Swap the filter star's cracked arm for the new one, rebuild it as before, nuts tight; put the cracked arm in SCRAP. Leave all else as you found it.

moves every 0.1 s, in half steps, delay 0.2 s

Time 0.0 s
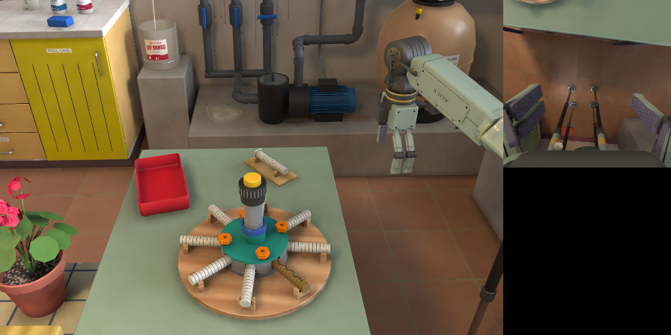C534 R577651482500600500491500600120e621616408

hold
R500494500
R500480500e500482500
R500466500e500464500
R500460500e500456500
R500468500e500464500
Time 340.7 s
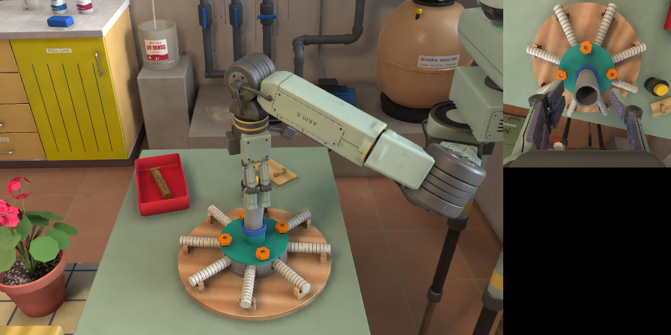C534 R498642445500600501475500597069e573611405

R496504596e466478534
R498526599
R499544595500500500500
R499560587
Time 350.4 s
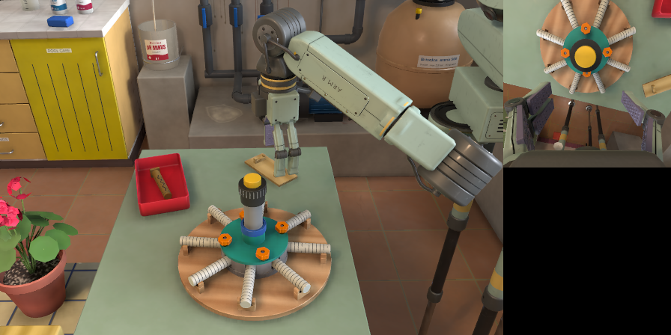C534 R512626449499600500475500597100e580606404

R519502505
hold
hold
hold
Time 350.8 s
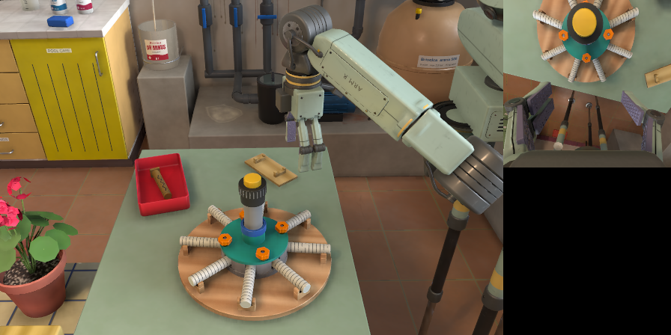C534 R522626452499600500475500597100e584607402

hold
hold
hold
hold
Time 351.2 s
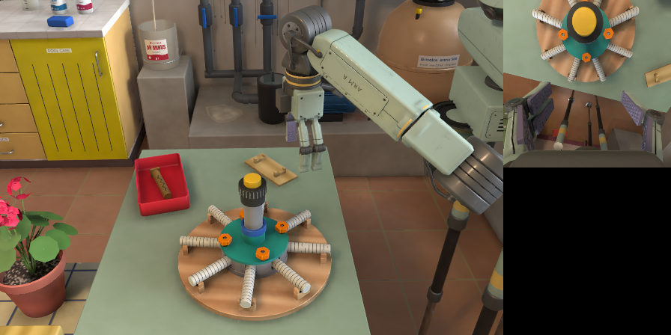C534 R522626452500600500475500597100e584608402

hold
hold
hold
hold
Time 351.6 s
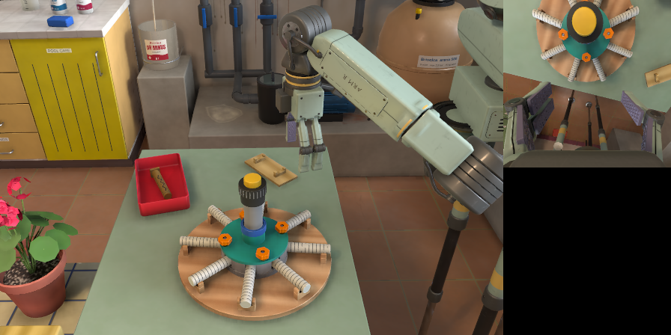C534 R522626452500600500475500597100e584608402

hold
hold
hold
hold
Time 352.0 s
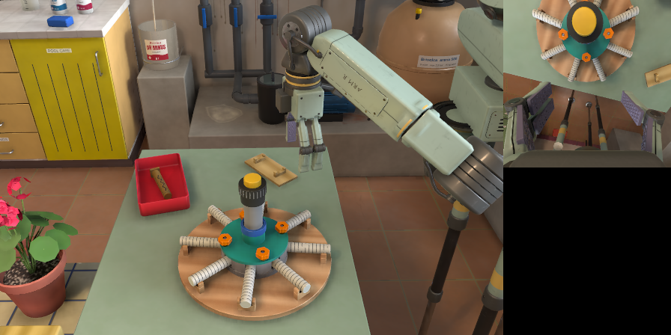C534 R522626452500600500475500597100e584608402

done
